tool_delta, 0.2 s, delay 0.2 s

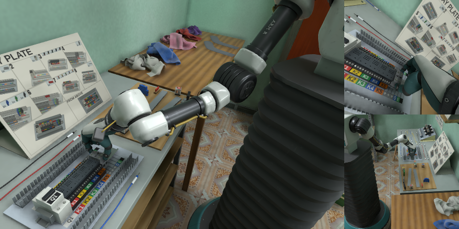R -169 490 463, -2 100 -2, -91 -1 40, 21, tips 14 20 124, 16 67 125, 7 45 62, -10 43 56, -22 41 51. Base. Camera 1322, 6 57 82, 99 -11 0

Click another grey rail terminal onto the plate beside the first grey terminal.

R497499502501499500504t500496500i500503500m500500500r500499500l500500500 B500500500
